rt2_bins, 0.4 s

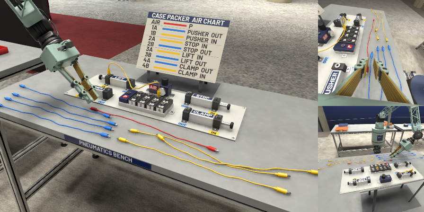R 873 -100 75, -6 -70 -71, -100 8 0, 21. Camera 128 -725 567, 80 34 -49, 41 -91 3

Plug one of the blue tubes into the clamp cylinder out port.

0 125 126 123 128 128 128 224
